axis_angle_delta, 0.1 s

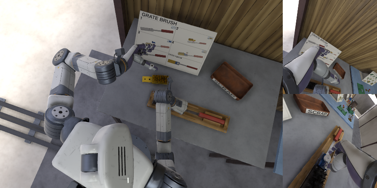R 454 -140 51, 0 0 -100, 31 -95 0, 21, tips 15 22 124, 15 72 125, 6 43 74, -10 41 66, -21 40 60. L 477 61 451, 44 -83 -35, -80 -54 27, 96, tips 15 12 123, 21 -106 124, 4 -106 125, -13 -107 122, -28 -104 102. Base. Camera 121 -81 1300, 22 12 -97, 50 -86 1

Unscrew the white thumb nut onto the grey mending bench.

right position: 0.0 0.0 0.0; rotation: -0.51 0.41 0.76 0.2; gripper: 1.6; thumb: 0.0 0.5 0.0; index: -0.1 -0.5 0.0; middle: 0.0 0.0 0.0; ring: 0.0 0.0 0.0; little: 0.0 0.0 0.0
left position: 0.0 0.0 0.0
